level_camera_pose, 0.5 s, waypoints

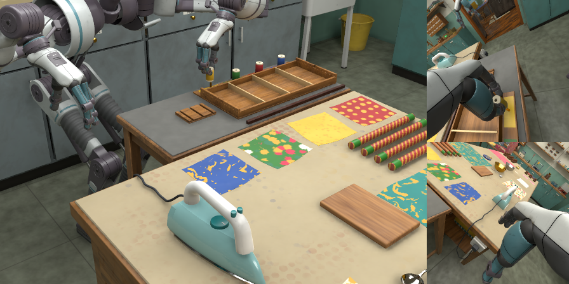R -356 620 1189, 0 100 0, 80 0 -60, 119, tips 21 -14 152, 30 130 154, 6 130 155. L -14 717 1718, -1 100 0, 53 0 85, 19, tips 22 -37 153, 30 -75 154, 5 -77 154. Base. Camera 808, 0 51 86, 100 0 0
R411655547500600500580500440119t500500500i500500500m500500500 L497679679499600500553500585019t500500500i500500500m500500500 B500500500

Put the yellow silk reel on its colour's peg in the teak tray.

L497680680500600500553500585003t500494498i500504499m501503499
